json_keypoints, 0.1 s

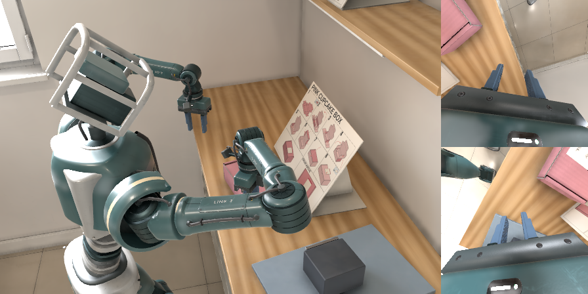R 366 -157 159, 0 0 -100, 87 49 0, 28. L 433 290 163, 1 0 -100, -58 82 -1, 47. Base. Camera -154 -966 984, 40 74 -55, 86 -51 -7
{"right": {"points": [366.8, -157.3, 279.4, 345.6, -168.8, 159.5, 387.4, -145.2, 159.4]}, "left": {"points": [431.5, 290.0, 283.2, 413.3, 316.9, 163.0, 451.8, 262.5, 163.4]}, "base": [0.0, 0.0, 0.000]}

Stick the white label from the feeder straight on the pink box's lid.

{"right": {"points": [350.5, -178.5, 283.4, 329.4, -192.2, 163.7, 368.9, -165.0, 163.2]}, "left": {"points": [431.6, 289.9, 283.2, 413.4, 317.0, 163.0, 452.0, 262.6, 163.4]}, "base": [0.0, -0.1, 0.000]}
